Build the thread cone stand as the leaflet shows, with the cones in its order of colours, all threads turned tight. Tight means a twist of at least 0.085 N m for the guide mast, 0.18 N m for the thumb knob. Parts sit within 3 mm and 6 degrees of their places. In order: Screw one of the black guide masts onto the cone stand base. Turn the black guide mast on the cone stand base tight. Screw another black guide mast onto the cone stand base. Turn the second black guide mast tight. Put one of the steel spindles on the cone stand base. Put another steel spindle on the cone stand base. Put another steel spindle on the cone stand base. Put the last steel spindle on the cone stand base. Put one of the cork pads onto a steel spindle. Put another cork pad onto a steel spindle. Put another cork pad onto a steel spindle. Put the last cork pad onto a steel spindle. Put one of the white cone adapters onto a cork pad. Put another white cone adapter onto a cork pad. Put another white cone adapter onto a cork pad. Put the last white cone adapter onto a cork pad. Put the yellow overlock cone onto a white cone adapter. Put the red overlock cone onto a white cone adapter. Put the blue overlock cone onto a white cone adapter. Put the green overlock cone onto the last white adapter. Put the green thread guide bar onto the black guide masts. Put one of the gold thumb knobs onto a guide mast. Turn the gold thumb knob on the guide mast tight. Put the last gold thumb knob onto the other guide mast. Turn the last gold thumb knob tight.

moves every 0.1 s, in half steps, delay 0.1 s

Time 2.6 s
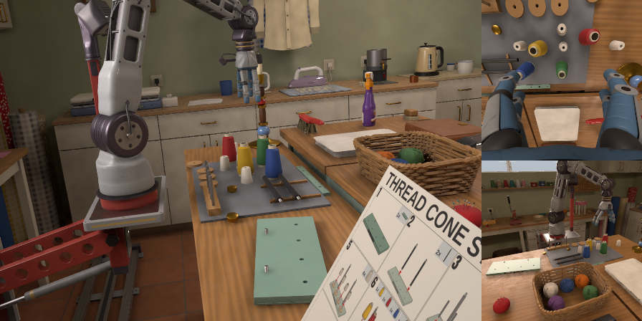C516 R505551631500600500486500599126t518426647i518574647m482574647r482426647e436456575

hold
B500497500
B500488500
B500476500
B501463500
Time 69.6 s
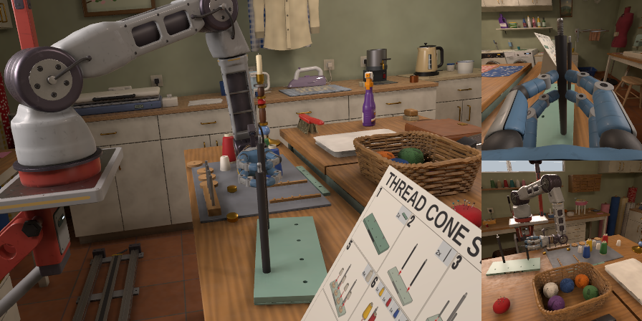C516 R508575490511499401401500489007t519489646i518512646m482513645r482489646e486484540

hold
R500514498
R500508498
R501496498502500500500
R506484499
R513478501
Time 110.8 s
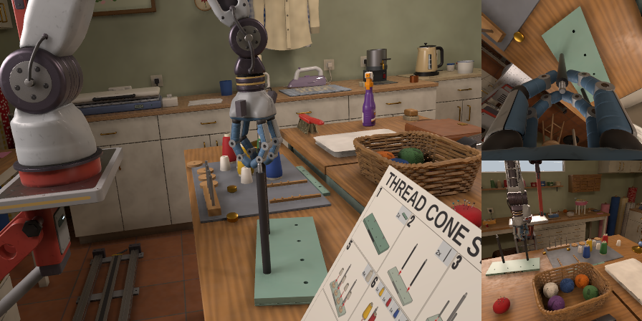C516 R505565484500600500570500428010t518488647i518514646m482505644r482494643e456421482

R495500520502626500500i499482492
R497500521501626498500i499482493
R503500520500626498500t500512495i499483493
R507500519500626500500i499482493
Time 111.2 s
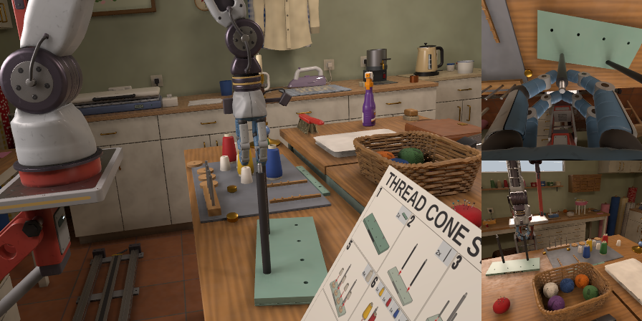C516 R504565488500600500479500402010t518488647i518514646m482505644r482494643e456421484

R511500518500626500500i499482492
R512500516502622500500i499482492
R511500512502604500500i499483492r500508496
R510500506500580500500i498483493m500491496
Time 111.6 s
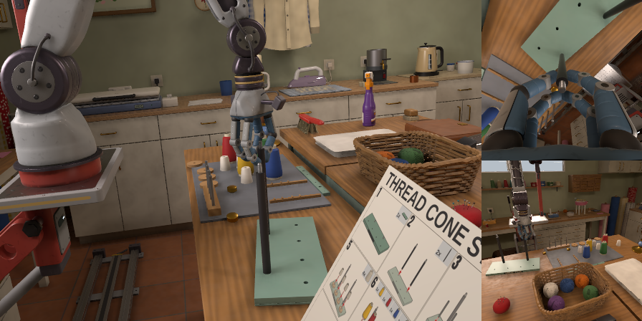C516 R506565491500600500419500442010t518488647i518514646m482505644r482494643e457422485

R505500503500546500500i498483493m500492496
Ri498484493
Ri498484493
Ri498484493
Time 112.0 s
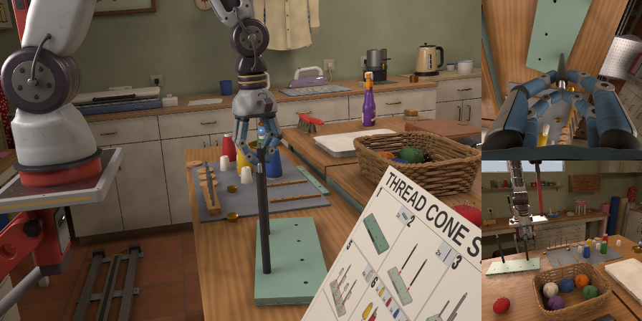C516 R507565492500600500406500467010t518488647i518514646m482505644r482494643e457422486

Ri498484493r500507497
R498500500500498500500t500506497i499492497m500496498r500504498
R498500500500494500500t500501500i500499500m500499500r500501500
R498500499500490500500t500499500i500501500m500501500r500499500
R498500499500488502500
R498500499500478502500i500501500m500501500r500499500
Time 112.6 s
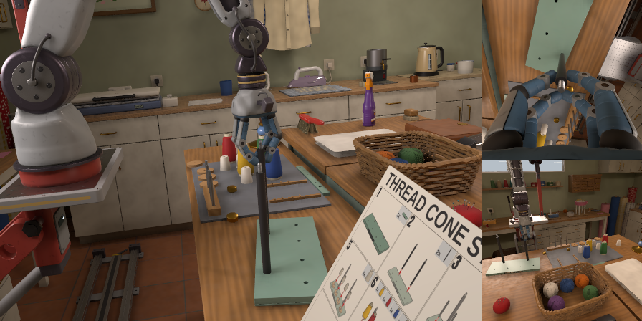C516 R506565492500600500407501462013t518486647i518515646m482507644r482492644e457422485

R495500497500458500500t500500499i500501500m500501500r500499500
R490500494500432498500t500496500i500504500m500504500r500497500
R489500488500406500500t500496500m500503500
R488500486498390500500m500504500r500497500
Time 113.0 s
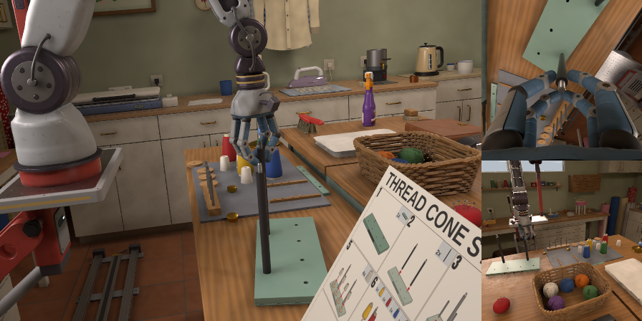C516 R505565491500600500426501433018t518483647i518517646m482509644r482491644e456421485

R492500484498384500500i500501500m500505501r500496501
R494500483500384500500i500499500m500506502r500495502
R500502482500384500500t500501499m500505502r500495502
R502500483500384500500r500496502
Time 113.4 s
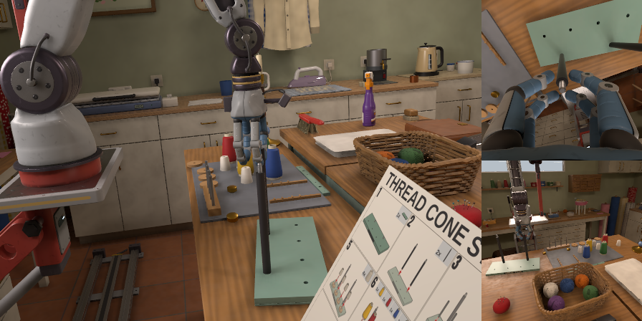C516 R504565488500600500496500400021t518482647i518519646m482515645r482486645e456421483

R506500484498382500500m500502501
R510500483500382500500
R513500484500382500500
R514500488500384500500r500499500
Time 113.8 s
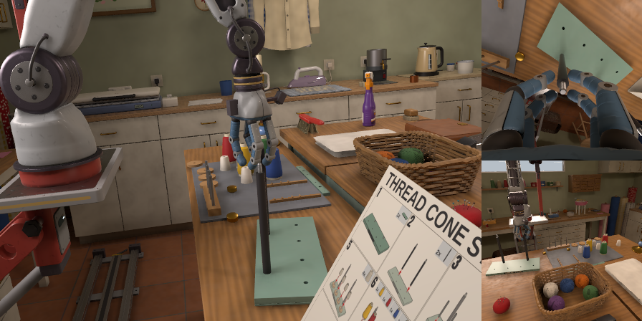C516 R505565484500600500577500436019t518483646i518518646m482517647r482483646e457421481

R515500494498382500500
R516500496498394500500
R514500499500414500500
R510500500500442500500
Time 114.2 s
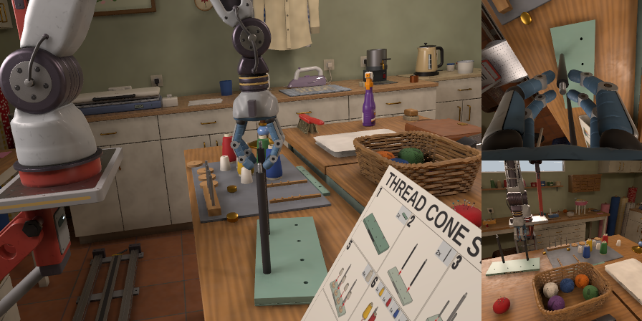C516 R508565483500600500600500503019t518483646i518518646m482517647r482482646e458422481

R504500501500472500500
R500500500500492500500
R500500500
hold
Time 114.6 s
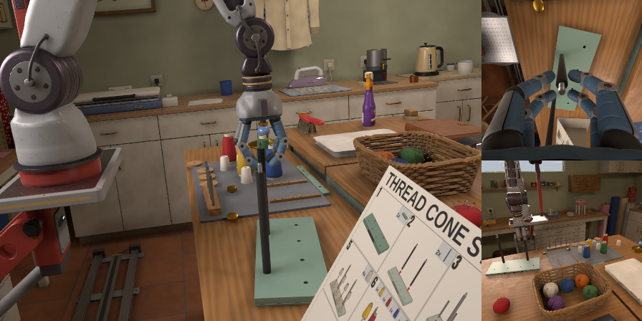C516 R509565483500600500599500516019t518483646i518518646m482517647r482482646e459422481

Rt500501500i500499500m500498500r500501500
R500500500500504500500t500504500i500496500m500495500r500505500
R498500500500508500500i500496500m500495500
R498500499500510500500t500504500i500496500m500495500r500505500
R498500499500510500500t501500500i500499500m500499500r500502500
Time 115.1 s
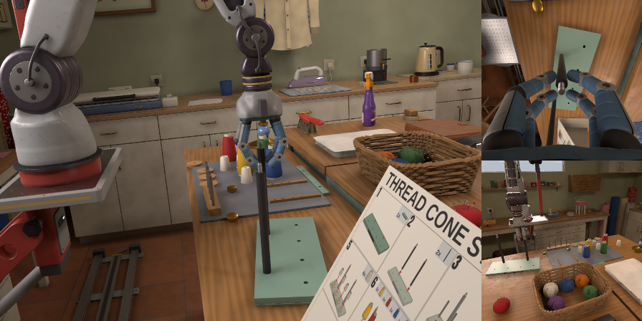C516 R509565483500600500599500512014t518486646i518515647m482513647r482486647e458422481

R498500500500512500500t500509496i500485494m500486494r500513494
R498500500500514500500t500519491i500472485m500474485r500526486
R496500499500532500500t500523488i500467481m500470481r500529482
R492500500500552500500t500521489i500469482m500477485r500523486
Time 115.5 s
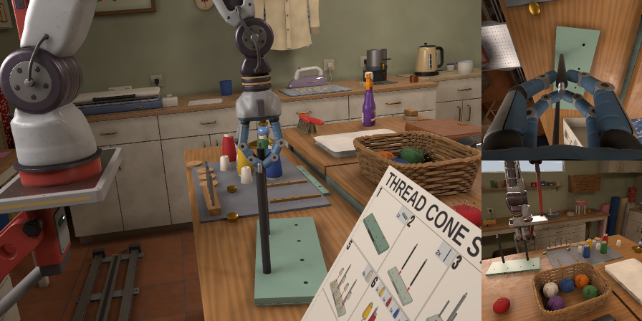C516 R508565483500600500600500503010t518488646i518513646m482505643r482494643e458422481

R486500503500580500500i500470484m500477487r500523487
R485498506500602500500t500520490m500478487r500522488
R484498508500614500500
R486500512500616500500t500519491m500478487
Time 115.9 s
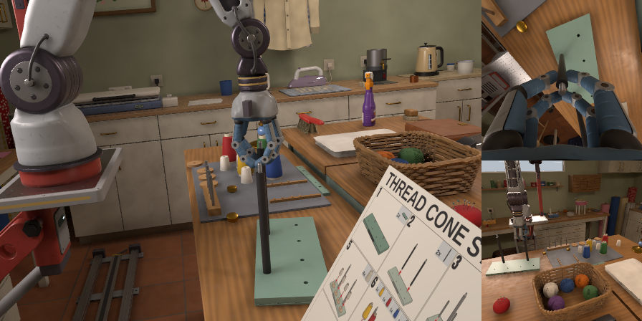C516 R506565484500600500579500439009t519488645i518513646m482505643r482495643e457421482

R487500514502616500500i500471485r500521488
R489498515502616500500
R494500516500616500500t500518491i500472485m500479488
R497500519500614500500i500472486m500480489r500520489
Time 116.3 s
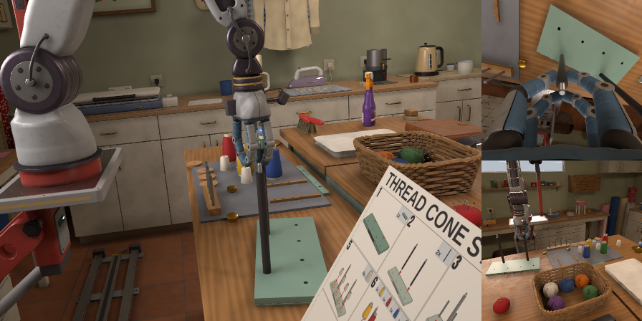C516 R504565486500600500521500402009t519488646i518513646m482505643r482495643e456421483

R500500518500614500500i500473486r500519489
R504500517500616500500t500517492m500481489r500519490
R508500516500616500500r500518490
R508500515502612500500i501474487m500481490
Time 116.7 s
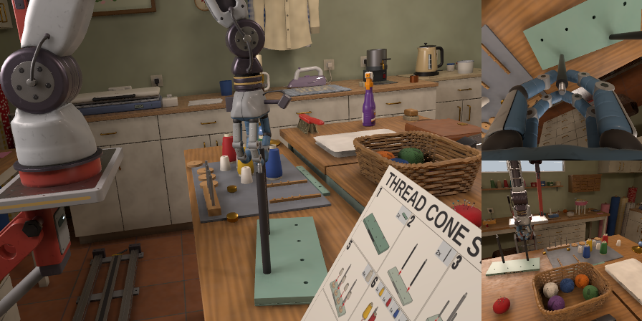C516 R505565490500600500444500417010t519488646i518514646m482505643r482495643e457421485

R509500512502596500500
R508500508500574500500
R505500505500542500500
R500500502500518500500t501516492i501475487m500482490r500517491
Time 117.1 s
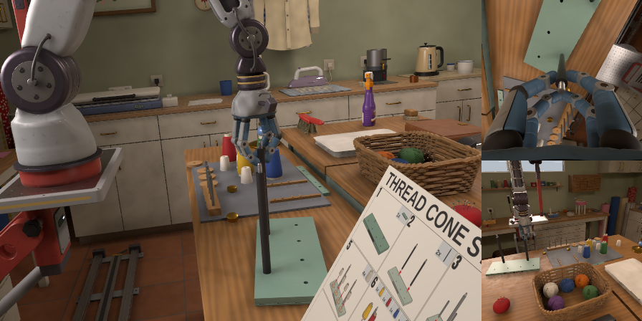C516 R507565492500600500406500465009t518488646i518513646m482505644r482495643e458422486

Ri501476488
hold
hold
R498500500500496500500t500508497i500487495m500491496r500509496
R498500500500492500500t500501500i500499500m500499500r500501500
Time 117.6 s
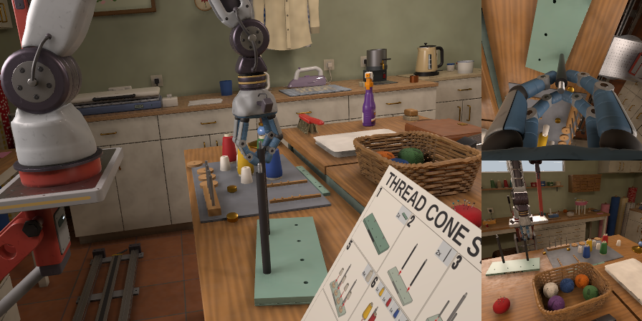C516 R507565492500600500406500466009t518487646i518513646m482505644r482494643e457422486

R498500500500490500500t500499500i500501500m500501500r500499500
R498500500500486502500
R498500499500476500500t500500499i500501499m500500499r500500499
R495500497500464500500t500499500m500501500r500499500
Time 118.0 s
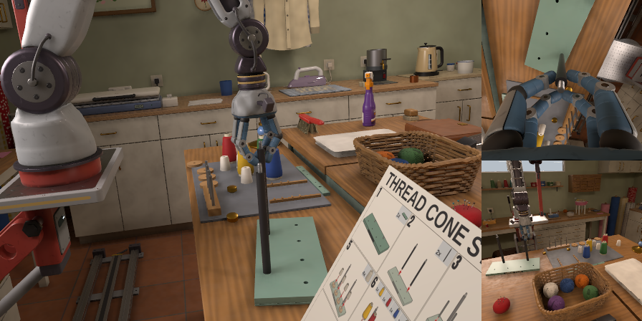C516 R506565492500600500410500456014t518485646i518515646m482507644r482492644e457422486

R493500496500446500500t500497500i500503500m500502500r500498500
R492500494500434500500i500502500
R492500494500438500500t500499500
R494500493500452500500m500506501r500495501
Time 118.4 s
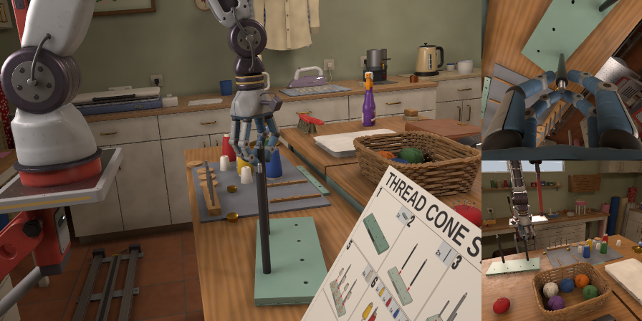C516 R505565491500600500431500428018t518483646i518517646m482508644r482491644e456421485

R497500497500472500500m500507501r500494501
Ri500500501m500507502r500494502
Rr500495502
Rt501499500m500503501
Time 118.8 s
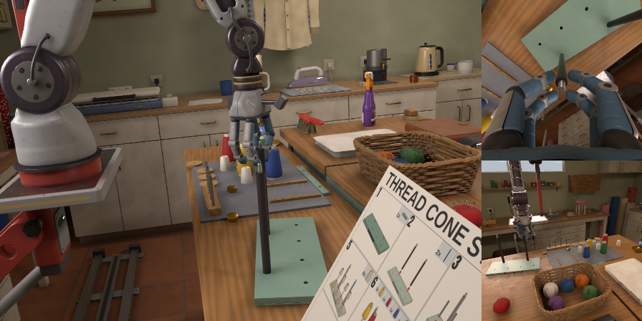C516 R504565490500600500444500417018t518483646i518517647m482516646r482484646e456421485

hold
R500500500500502500500t500503500i500496499m500497500r500503500
R500500500500506500500t500504500i500494500m500496500r500505500
R500500502500510500500t500504500m500496500
R502500501500510500500t500504500i500501500m500496500r500504500
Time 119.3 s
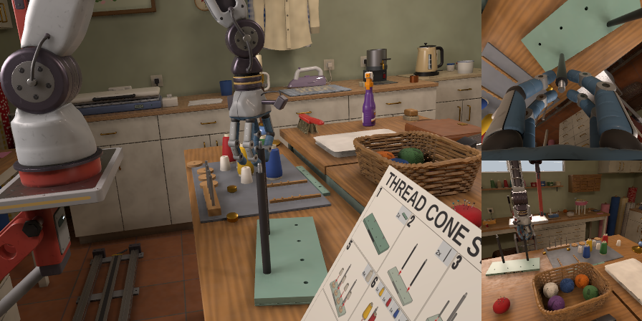C516 R504565490500600500442500418013t518485646i518515647m482514646r482486647e456421485

R502500501500510500500t500505498i500491496m500493497r500507497
R502500501500510500500t500514493i500476488m500480490r500520490
R500500502500518500500t500521488i500465480m500471482r500529482
R503500503500528500500t500520490i500468482m500478487r500523486
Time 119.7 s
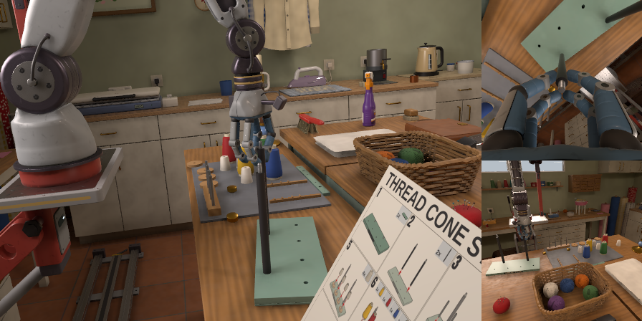C516 R505565490500600500436500423010t518488646i518514646m482506643r482495643e457421485

R505500505500542500500m500478488r500522487
R508498506500558500500t501514494i500477489m500486494r500514493
R510498506500562500500t501508497i500485494m500494498r500506498
R509500504500554500500t501510496i500483493m500492496r500509496
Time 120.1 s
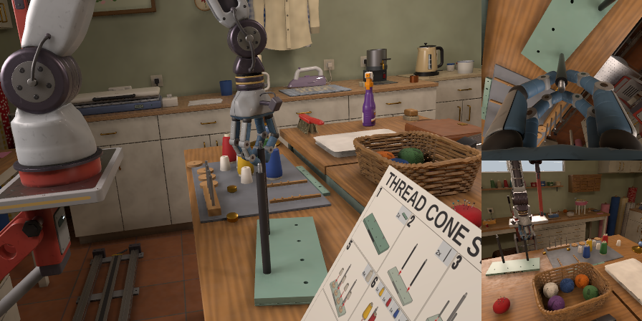C516 R506565492500600500412500452009t517487646i518513646m482506644r482494644e457422486

R506500500500536500500t501512495i500480492m500489495r500512495
Rt501514494i500478490m500487493r500514493
Rt502515493i499476488m500485492r500516492
Rt502517492i499475487m500483491r500517491
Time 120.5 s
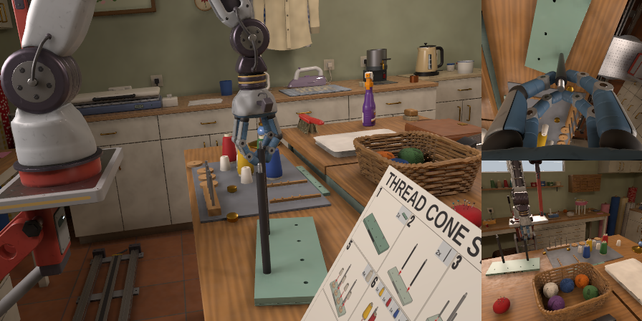C516 R506565492500600500406500466009t517487646i518512646m482506643r482495644e458422486

Ri499475487
Rt501513494i499481491m500487493r500513493
Rt500504498i500493497m500496498r500504498
R501502498t500499500i500501500m500501500r500499500
hold
Rt501499500m500501500
R500498500i500501500r500499500
R500490500t500497500i500502500m500502500r500497500
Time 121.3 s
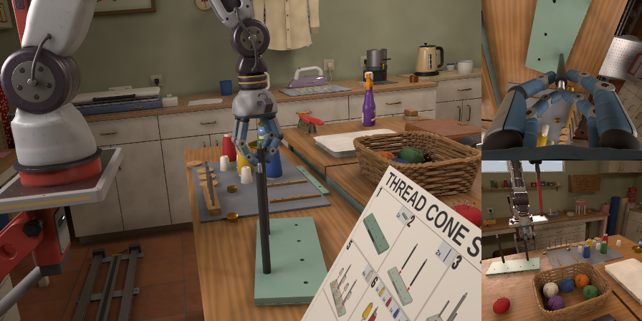C516 R507565492500600500406500466014t517485646i518515647m482508644r482493644e458422486

R500470500t500493500i500507500m500508501r500491501
R500446500t501494500i500506500m500510502r500489502
R500416500t501497500i500504500m500509502r500491502
R498394500t501500500m500506501r500494501
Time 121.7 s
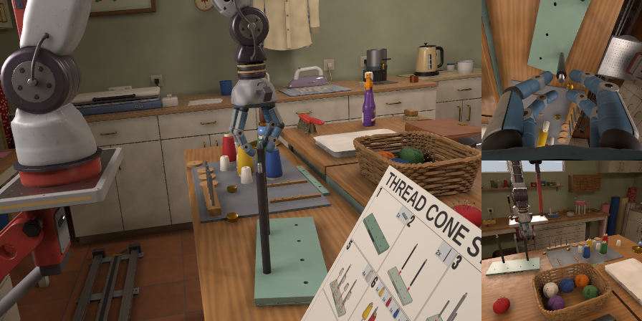C516 R507555492500600500406500466026t518479646i518521647m482517646r482483646e449418485

R496384501500496500500m500504501
R495390505500492500500
R490408511500484500500
R485430516500474502500
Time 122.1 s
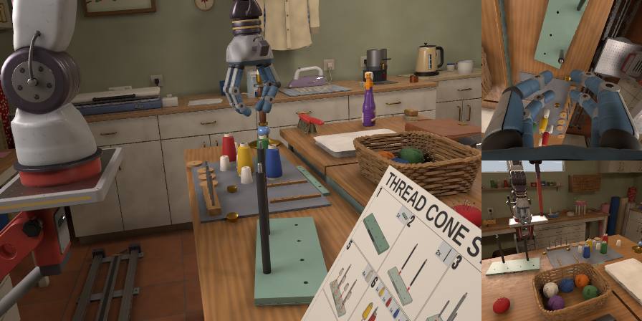C516 R506534493501600500408501461026t518479646i518521647m482520646r482480646e433411483

R477466524500460502500
R471498532500448500500
R461532543500434500500
R453556551500424500500
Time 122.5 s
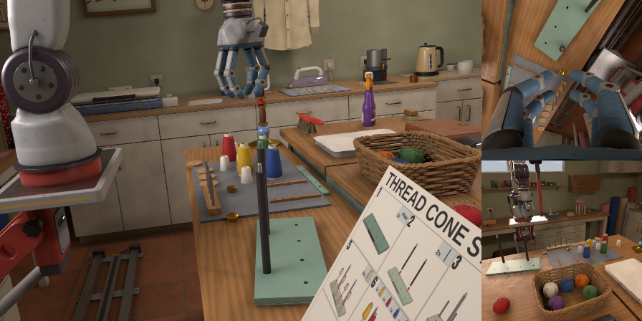C516 R500531499500600500427500432026t518479646i518521647m482520646r482480646e427410484

R447578559500414502500
R441588562500408500500
R438594567500404500500
R435592568500404500500
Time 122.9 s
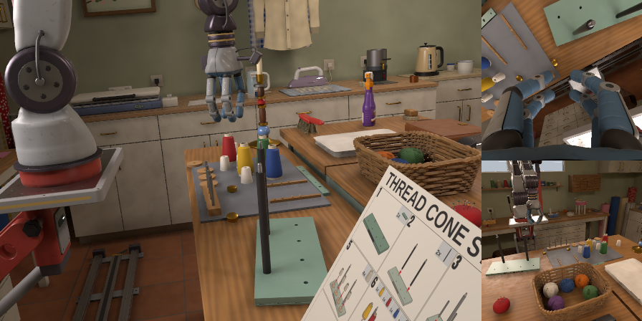C516 R488548511500600500481500402026t518479646i518521647m482520646r482480646e433412490

R437592569500406500500
R436590567502410500500
R445586559502420501500
R456578548500436502500
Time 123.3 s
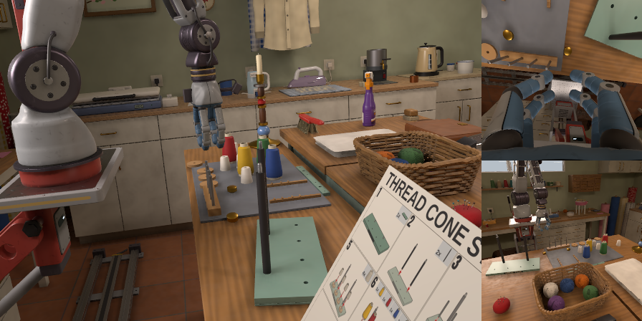C516 R475568525500600500547500412026t518479646i518521647m482520646r482480646e443418503

R473566532500460500500
R485548516502480500500
R495528505
R498514500
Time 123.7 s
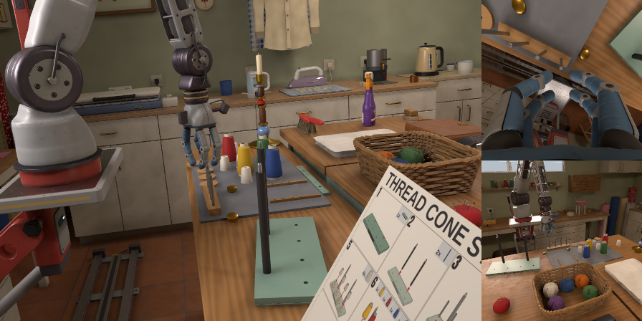C516 R472577528500600500559500419026t518479646i518521647m482520646r482480646e450424512

hold
hold
R502500500
hold
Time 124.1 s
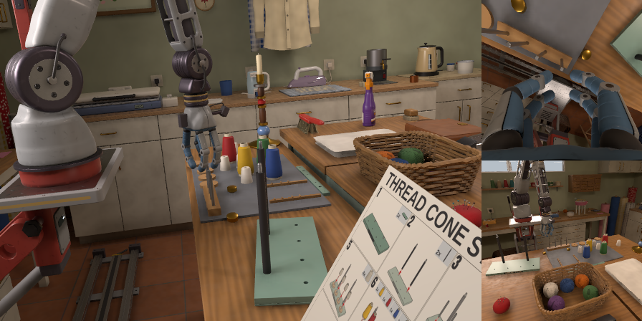C516 R472577528500600500559500419026t518479646i518521647m482520646r482480646e450424513

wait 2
R500504500t500503500i500496500m500497500r500502500
R500512500i500495499m500496499r500503500
R498532500t500511496i500484494m500484494r500515495
R498550499t500501500i500499500m500499500r500501500
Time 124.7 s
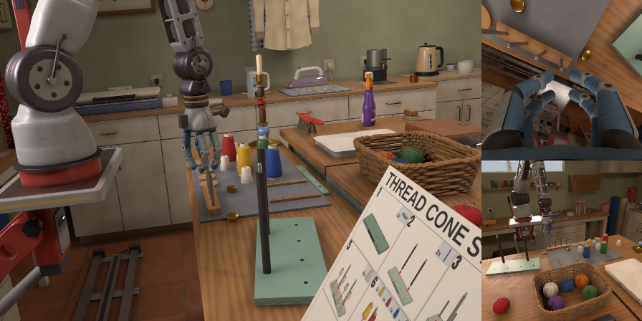C516 R472579528500600500558500419019t518482646i518517646m482517646r482482646e453426514

R500556498t500504499i500495499m500495499r500505499
R500548500t500496502i500506503m500506503r500494503
R500532502
R500516500
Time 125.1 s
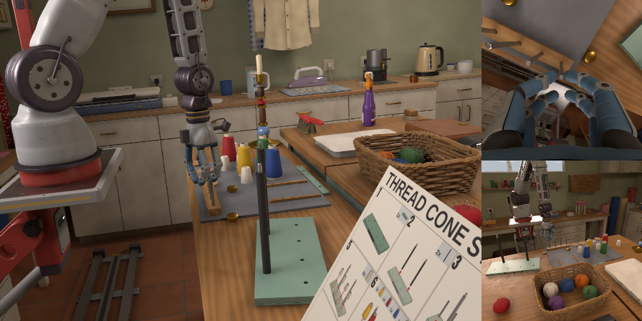C516 R472590528500600500558500419015t518484646i518515646m482515646r482485646e461433520

hold
Ri500501500
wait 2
Rt500503500i500496500m500497500r500504500
Rt500504500i500495500m500495500r500505500
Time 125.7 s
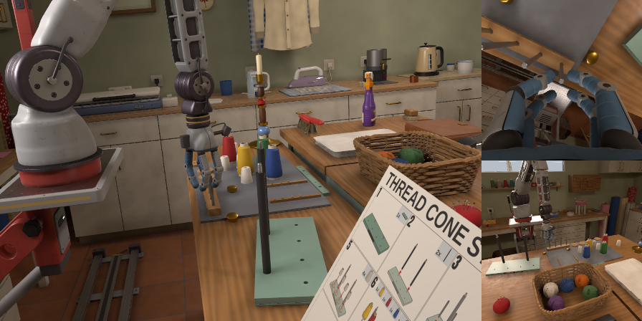C516 R472590528500600500558500419017t518483646i518516647m482516646r482484647e461434520

Rt500504500i500495500r500506500
Rt500504500i500495500m500495500r500506500
Rt500504500i500495500m500495500r500506500
Rt500504500i500495500m500495500r500506500
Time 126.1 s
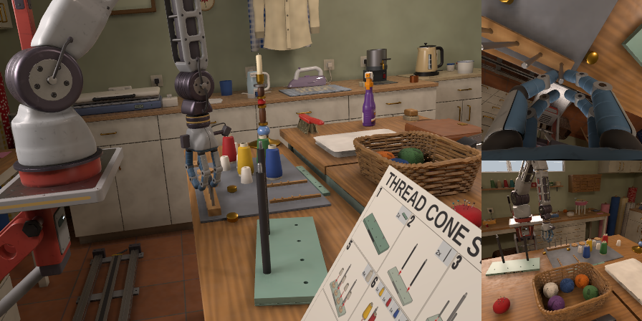C516 R472590528500600500558500419006t518488647i518510647m482510647r482491647e461434520

Rt500499500i500499500m500495500r500505500
Rt500502499i500497498m500498499r500502498
Rt500506498i500492496m500494497r500507496
Rt500509497i500489495m500491495r500510495
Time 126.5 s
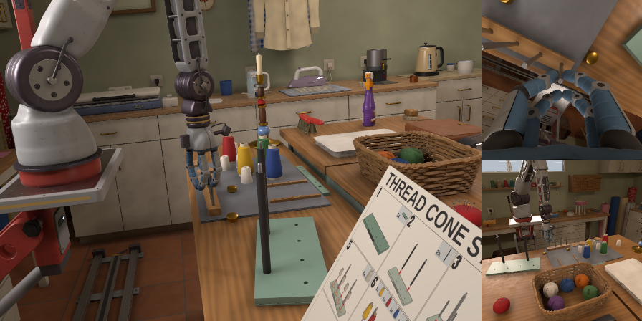C516 R472590528500600500558500419005t518489647i518509647m482507646r482494646e461434520

hold
R500496502i500489496
R500480500
R500456500
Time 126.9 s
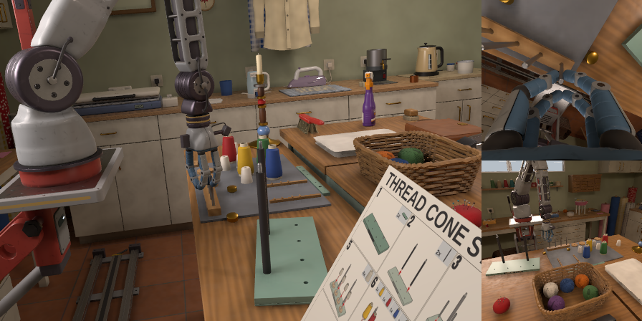C516 R472589528500600500558500419003t518490647i518509647m482506646r482495646e460433519

R500428498
R501402498
R504386491
R508384484
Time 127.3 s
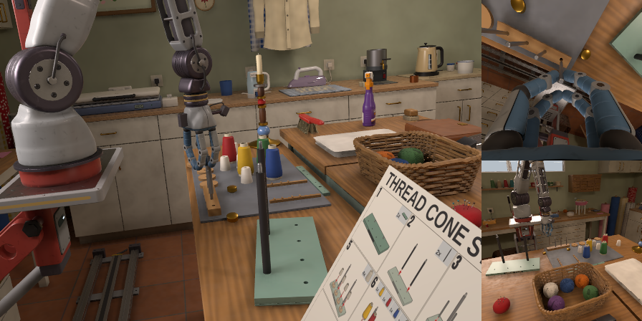C516 R472568527500600500558500419003t518490647i518509647m482506646r482495646e445420508

R517396469
R523410453498498500500
R533428434
R541442418
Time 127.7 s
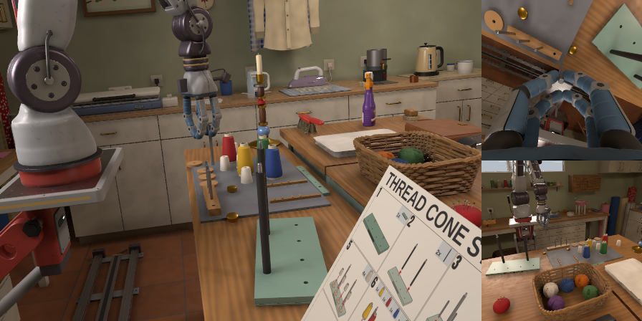C516 R477552519500600500559500419003t518490647i518509647m482506646r482495646e430411493

R549458401500498500500
R555468391
R560476384498498500500
R561480382
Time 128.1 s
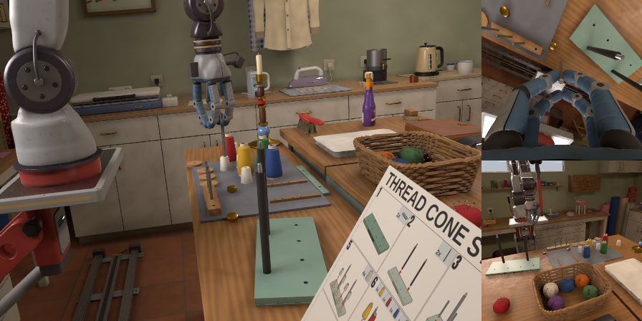C516 R487545498500600501560501420003t518490647i518509647m482506646r482495646e428410484

R561480380498498500500
R560480378498496499500
R561484380
R559488382
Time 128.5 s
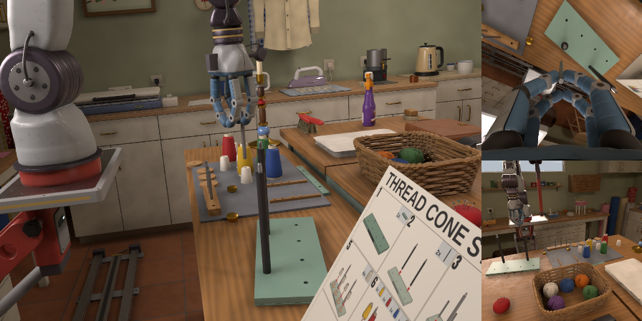C516 R499541474500600501561501421003t518490647i518509647m482506646r482495646e432411477

R558498385498498500500
R554508385
R549524393498498500500
R543538401498498499500
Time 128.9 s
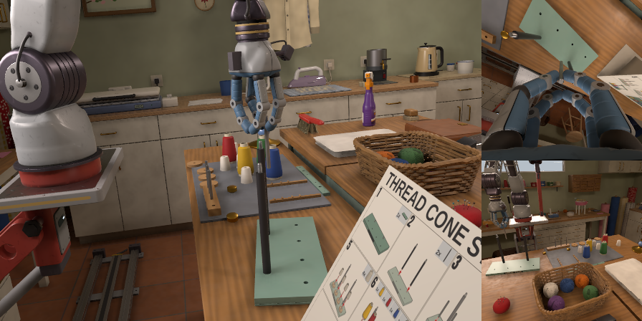C516 R510542451499600501562501422003t518490647i518509647m482506646r482495646e443415469

R537558410
R531576420498498499500
R525594436
R517608452500498500500
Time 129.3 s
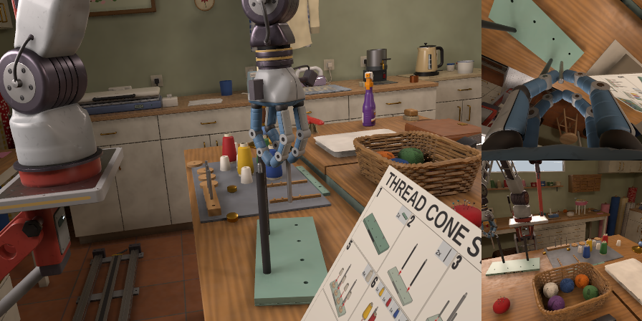C516 R517556435500600500563500422003t518490647i518509647m482506646r482495646e457424458

R511612468
R506610482
R504594493
R501572498
